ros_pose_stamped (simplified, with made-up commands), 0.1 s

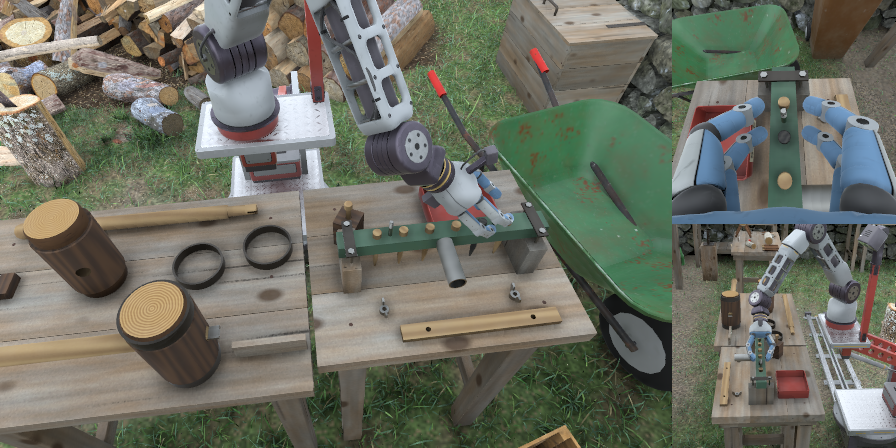R 732 467 157, 1 75 -67, 100 0 1, 40, tips 19 -28 147, 18 28 147, -18 28 147, -18 -28 147. Base. Camera 1194 147 739, -63 5 -78, 11 99 -3
pose: {position: {x: 0.7324, y: 0.4672, z: 0.1570}, orientation: {x: -0.645, y: -0.646, z: -0.291, w: 0.287}}
gripper: {position: 0.0399}
thumb: {thumb_x: 0.0185, thumb_y: -0.0277, thumb_z: 0.1467}
index: {index_x: 0.0184, index_y: 0.0282, index_z: 0.1465}
middle: {middle_x: -0.0184, middle_y: 0.0283, middle_z: 0.1468}
ring: {ring_x: -0.0184, ring_y: -0.0278, ring_z: 0.1468}
base: {forward: 0.0000, left: 0.0000, turn_left: 0.000}

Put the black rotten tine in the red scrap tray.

pose: {position: {x: 0.7324, y: 0.4672, z: 0.1450}, orientation: {x: -0.645, y: -0.646, z: -0.292, w: 0.286}}
gripper: {position: 0.0297}
thumb: {thumb_x: 0.0185, thumb_y: -0.0207, thumb_z: 0.1446}
index: {index_x: 0.0184, index_y: 0.0182, index_z: 0.1435}
middle: {middle_x: -0.0184, middle_y: 0.0173, middle_z: 0.1438}
ring: {ring_x: -0.0184, ring_y: -0.0168, ring_z: 0.1438}
